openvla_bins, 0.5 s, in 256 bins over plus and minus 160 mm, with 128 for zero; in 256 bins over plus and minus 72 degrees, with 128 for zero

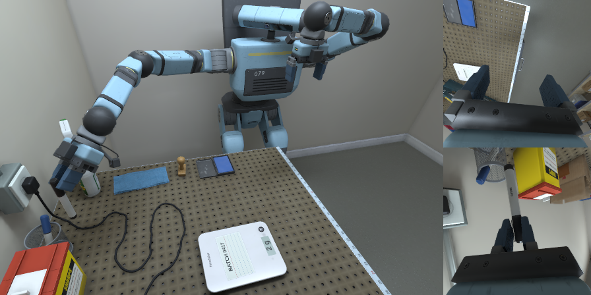R -383 86 563, -39 89 -25, 88 29 -37, 18. L 273 -238 776, -2 81 59, 97 -13 21, 94. Camera 651, 2 -81 -59

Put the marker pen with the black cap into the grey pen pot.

92 143 113 128 128 128 0 128 128 128 128 128 128 255
